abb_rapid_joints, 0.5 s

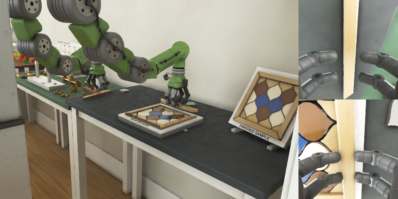R joints -7 39 7 58 133 131 140, 638 -126 52, 0 0 -100, 100 -1 0, 17, tips 18 -17 129, 18 16 129, -18 16 130, -18 -16 130. L joints 22 18 24 67 127 139 25, 538 382 35, 0 0 -100, -18 98 0, 30, tips 18 23 130, 18 -23 131, -18 -24 131, -18 24 131. Torso joints 750. Base. Camera -346 -955 463, 67 69 -29, 72 -69 3
T_ROB_R: MoveAbsJ [-7.3,39.4,7.1,57.6,132.6,130.5,140.4], vmax, fine, tool0;
T_ROB_R: g_MoveTo 16.7;
T_ROB_R: Set_thumb [17.8,-17.1,129.2];
T_ROB_R: Set_index [18.4,15.7,129.5];
T_ROB_R: Set_middle [-18.4,16.4,129.6];
T_ROB_R: Set_ring [-18.4,-16.4,129.9];
T_ROB_L: MoveAbsJ [22.1,17.7,24.4,66.5,126.7,139.4,25.1], vmax, fine, tool0;
T_ROB_L: g_MoveTo 30.4;
T_ROB_L: Set_thumb [18.2,23.2,130.4];
T_ROB_L: Set_index [18.4,-23.2,130.6];
T_ROB_L: Set_middle [-18.4,-23.6,130.7];
T_ROB_L: Set_ring [-18.4,23.7,130.7];
Set_torso [750.0];
Set_base [0.0,0.0,0.0];

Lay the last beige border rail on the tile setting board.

T_ROB_R: MoveAbsJ [-7.3,40.6,4.7,56.0,135.4,126.0,144.3], vmax, fine, tool0;
T_ROB_R: g_MoveTo 1.8;
T_ROB_R: Set_thumb [18.0,-9.1,124.6];
T_ROB_R: Set_index [18.4,1.7,121.5];
T_ROB_R: Set_middle [-18.4,1.5,121.6];
T_ROB_R: Set_ring [-18.4,-1.3,121.9];
T_ROB_L: MoveAbsJ [22.3,18.1,20.6,66.7,130.9,133.4,29.0], vmax, fine, tool0;
T_ROB_L: g_MoveTo 30.7;
T_ROB_L: Set_thumb [18.2,23.1,131.1];
T_ROB_L: Set_index [18.4,-23.0,130.9];
T_ROB_L: Set_middle [-18.4,-23.9,130.8];
T_ROB_L: Set_ring [-18.4,24.0,130.8];
Set_base [-0.1,0.0,0.0];
